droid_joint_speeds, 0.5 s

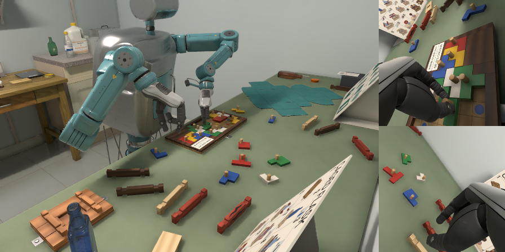R joints 7 58 49 133 73 -106 17, 380 -441 975, 0 0 -100, 100 0 0, 12, tips 15 28 125, 15 65 126, 7 43 74. L joints 107 20 -112 127 49 -45 55, 364 -45 821, 0 0 -100, -35 94 0, 0, tips 16 -36 125, 16 -59 125, 7 -44 69. Torso joints 201. Base. Camera 657 -1071 1310, -30 85 -43, 95 32 -3

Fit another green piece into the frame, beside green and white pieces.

[0.00, 0.00, 0.00, 0.00, 0.00, 0.00, 0.00, 0.88, 0.000, 0.000, 0.000, 0.000, 0.000, 0.000, 0.000, 0.000, 0.000, -0.02, -0.01, -0.01, -0.01, -0.02, 0.00, 0.00, 1.00, 0.000, 0.000, 0.000, 0.000, 0.000, 0.000, 0.000, 0.000, 0.000, 0.000, 0.000, 0.000, 0.000]
